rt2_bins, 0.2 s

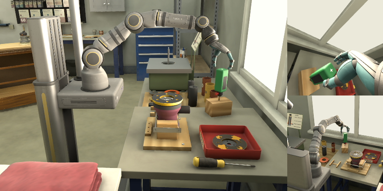R 676 -33 240, 2 -1 -100, 80 -61 2, 63, tips 13 2 104, 18 77 105, 4 77 105. Base. Camera 397 -1211 521, -7 94 -34, 100 7 -2

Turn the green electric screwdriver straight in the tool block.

0 128 128 129 129 129 108 56 128 128 128 128 128 128 128 128 128 128 128 128
